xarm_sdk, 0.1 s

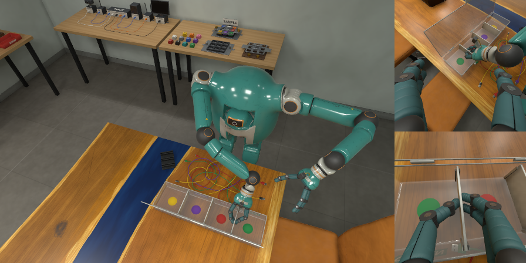R 557 128 799, 66 -12 -74, -6 -99 11, 0, tips 0 -7 145, 12 7 146, -12 7 146. L 468 309 1036, 46 -54 -70, -77 -64 -1, 126, tips 0 75 145, 12 -74 147, -12 -74 147. Base. Camera 1056 182 2017, -60 -28 -75, -37 93 -4
right.set_servo_cartesian([557.2, 128.1, 799.5, 171.9, -41.5, 2.1])
right.set_gripper_position(0)
right.move_thumb(0.0, -7.1, 145.4)
right.move_index(11.5, 7.4, 146.0)
right.move_middle(-11.5, 7.2, 145.9)
left.set_servo_cartesian([467.6, 309.4, 1036.0, -179.2, -45.2, -50.6])
left.set_gripper_position(850)
left.move_thumb(0.0, 75.1, 145.4)
left.move_index(11.5, -74.1, 146.5)
left.move_middle(-11.5, -74.1, 146.5)
base.move(0.0, 0.0, 0.0)

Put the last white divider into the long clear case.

right.set_servo_cartesian([557.3, 128.0, 799.2, 172.0, -41.4, 2.1])
right.move_thumb(0.0, -0.2, 144.4)
right.move_index(11.5, 3.4, 145.0)
right.move_middle(-11.5, 4.2, 145.9)
left.set_servo_cartesian([467.3, 309.4, 1036.4, -179.1, -45.2, -50.7])
base.move(0.0, 0.1, 0.0)
